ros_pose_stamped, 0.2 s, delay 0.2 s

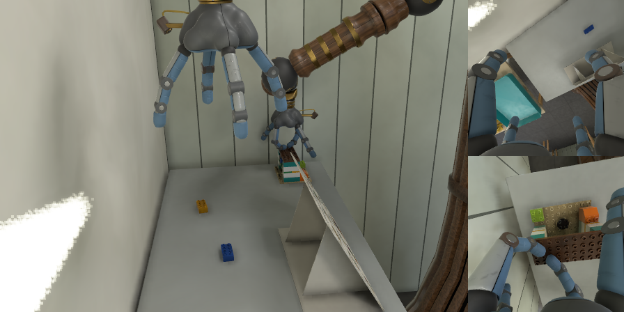R 282 -725 98, 1 -2 -100, 92 39 0, 10, tips 0 -15 160, 144 0 159, -1 14 160, -139 1 163. L 772 158 551, 0 0 -100, 0 -100 0, 195, tips 0 110 179, 110 0 179, 0 -110 179, -110 0 179. Camera 964 912 769, -25 -90 -37, -96 29 -5
right_pose: {position: {x: 0.2824, y: -0.7247, z: 0.0976}, orientation: {x: 0.553, y: 0.833, z: -0.006, w: 0.009}}
right_gripper: {position: 0.0097}
right_thumb: {thumb_x: 0.0000, thumb_y: -0.0148, thumb_z: 0.1603}
right_index: {index_x: 0.1440, index_y: 0.0000, index_z: 0.1594}
right_middle: {middle_x: -0.0006, middle_y: 0.0145, middle_z: 0.1601}
right_ring: {ring_x: -0.1385, ring_y: 0.0010, ring_z: 0.1634}
left_pose: {position: {x: 0.7722, y: 0.1582, z: 0.5506}, orientation: {x: 1.000, y: 0.000, z: -0.001, w: 0.002}}
left_gripper: {position: 0.1954}
left_thumb: {thumb_x: 0.0000, thumb_y: 0.1097, thumb_z: 0.1788}
left_index: {index_x: 0.1098, index_y: 0.0000, index_z: 0.1788}
left_middle: {middle_x: 0.0000, middle_y: -0.1097, middle_z: 0.1789}
left_ring: {ring_x: -0.1098, ring_y: 0.0000, ring_z: 0.1788}

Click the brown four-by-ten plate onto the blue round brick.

right_pose: {position: {x: 0.2807, y: -0.7362, z: 0.0904}, orientation: {x: 0.592, y: 0.806, z: -0.002, w: 0.001}}
right_gripper: {position: 0.0134}
right_thumb: {thumb_x: 0.0000, thumb_y: -0.0166, thumb_z: 0.1636}
right_index: {index_x: 0.1465, index_y: 0.0000, index_z: 0.1570}
right_middle: {middle_x: 0.0001, middle_y: 0.0170, middle_z: 0.1629}
right_ring: {ring_x: -0.1745, ring_y: -0.0119, ring_z: 0.1165}
left_pose: {position: {x: 0.7730, y: 0.1534, z: 0.5508}, orientation: {x: 1.000, y: 0.000, z: -0.001, w: 0.000}}
